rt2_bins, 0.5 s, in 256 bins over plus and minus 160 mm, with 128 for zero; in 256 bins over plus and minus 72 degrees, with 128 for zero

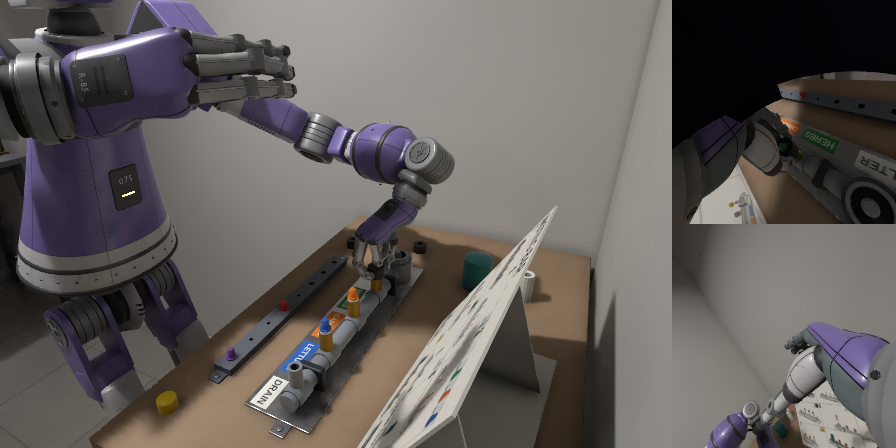R 416 -106 1315, 4 97 -24, 95 4 30, 96, tips 15 -12 123, 21 106 124, 4 106 125, -13 107 122. L 420 213 939, 0 -1 -100, 52 85 0, 24, tips 14 -27 124, 24 -66 125, 6 -66 125, -10 -43 56. Base. Camera 712 -427 1356, -46 78 -42, 87 49 -4

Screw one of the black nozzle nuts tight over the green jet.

0 128 128 128 128 128 128 0 128 128 128 128 128 128 128 128 128 128 128 128 129 128 129 127 128 75 229 127 139 131 130 122 130 128 124 129 128 128 128 128 128 128
